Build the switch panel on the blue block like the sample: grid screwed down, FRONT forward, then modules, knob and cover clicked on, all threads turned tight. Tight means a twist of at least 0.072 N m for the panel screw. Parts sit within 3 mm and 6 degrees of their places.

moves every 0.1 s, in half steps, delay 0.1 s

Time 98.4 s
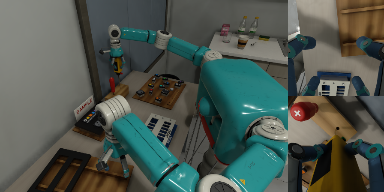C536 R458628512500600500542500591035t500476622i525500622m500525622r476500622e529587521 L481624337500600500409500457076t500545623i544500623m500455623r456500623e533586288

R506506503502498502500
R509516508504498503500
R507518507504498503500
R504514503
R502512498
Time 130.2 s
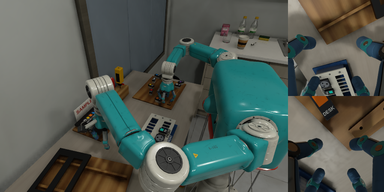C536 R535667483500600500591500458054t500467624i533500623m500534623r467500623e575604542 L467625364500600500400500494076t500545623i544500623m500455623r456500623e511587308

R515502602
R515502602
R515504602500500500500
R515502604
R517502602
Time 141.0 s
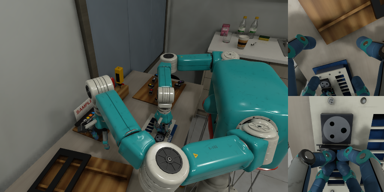C536 R523663410500600500464500593009t500489623i511500623m500511623r489500623e534606480 L467625364500600500400500494076t500545623i544500623m500455623r456500623e511587308

R500508500
R502520500
R502526500
R502530500
R502532500
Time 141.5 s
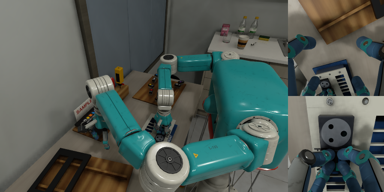C536 R523667410500600500464500593010t500489623i512500623m500512623r489500623e534608480 L467625364500600500400500494076t500545623i544500623m500455623r456500623e511587308

R502536500
R502532500r499500500
R502528500t500494500i505500500m500504500r494500500
R502514500t500487500i512500500m500511500r488500500
R501496504t500490501i509500501m500508501r491500501
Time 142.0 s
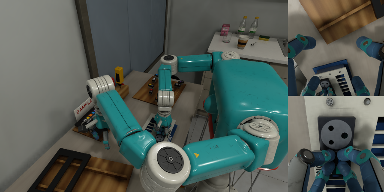C536 R523668410500600499464500593010t500489621i512500622m500512622r488500621e535609480 L468625364500600500400500494076t500545623i544500623m500455623r456500623e511587308

R501476520500504500500t500481502i518500502m500518502r482500502
R501466543500506500500t500475501i524500501m500520501r479500501
R502474573500510500500t500486500i514500500m500514500r486500500
R500492595500514500500t500496500i506500500m500506500r494500500
R498500609500516500500t500503500
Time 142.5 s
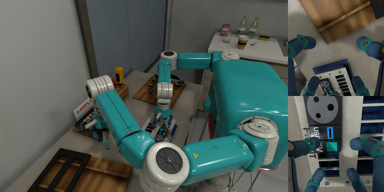C536 R522664425500600500471500596057t500463623i535500623m500534623r466500623e537606495 L467625364500600500400500494076t500545623i544500623m500455623r456500623e511587308

R498502607500516500500
R500500608500516500500i499500500
R500502609500516500500
R500502609500514500500
R498502607500514500500
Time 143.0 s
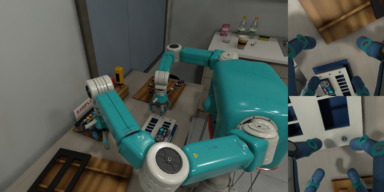C536 R522665454500600499485501599054t500466623i534500623m500533623r466500623e550606520 L467625364500600500400500494076t500545623i544500623m500455623r456500623e511587308

R498502607500516500500
R498502607500516500500
R500502606500514500500
R500502608500516500500
R498502607500516498500
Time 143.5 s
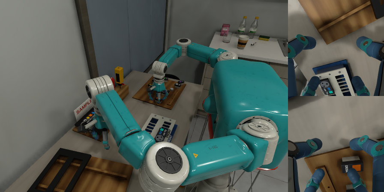C536 R522667483500600499499501600054t500466623i534500623m500533623r466500623e568603538 L467625364500600500400500494076t500545623i544500623m500455623r456500623e511587308

R498500609500516498500
R498500607500516500500
R500502608500516500500
R498502605500514500500
R498502607500514502500
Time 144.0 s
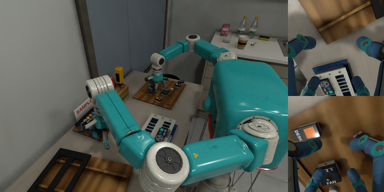C536 R521668513500600500514500599054t500466623i534500623m500533623r466500623e583601546 L467625364500600500400500494076t500545623i544500623m500455623r456500623e511587308

R498502607500516500500
R498502607500516500500
R498502607500516500500
R498502605500514500500
R499500603502514500500
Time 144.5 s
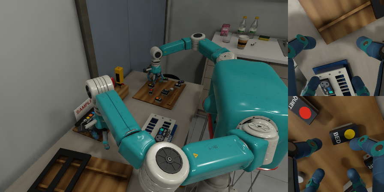C536 R521669539500600499526501596054t500466623i534500623m500533623r466500623e590600549 L467625364500600500400500494076t500545623i544500623m500455623r456500623e511587308

R498502593502514502500
R499508567500510502500
R499512540500506500500
R499506516
R501500504
